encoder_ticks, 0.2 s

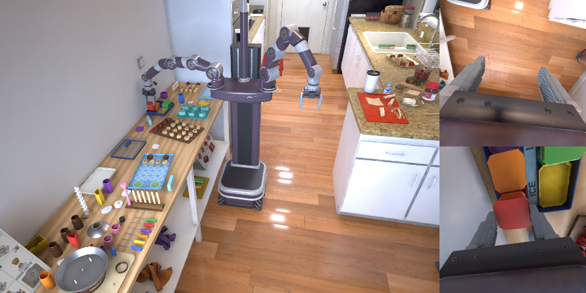R joints 96 71 11 43 0 52 -91, 4 -757 97, -1 -6 -100, 7 100 -6, 58. L joints 49 18 5 113 0 44 -49, 295 455 294, 0 0 -100, 0 100 0, 94. Torso joints 782. Base. Camera 1959 313 1154, -79 -21 -58, -22 97 -5
3135,2854,2170,2536,2043,2639,1010,58,2603,2257,2105,3330,2048,2549,1493,94,782,0,0,2048

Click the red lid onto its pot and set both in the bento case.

3136,2871,2170,2527,2044,2630,1009,48,2603,2257,2105,3331,2048,2548,1493,94,782,0,0,2048
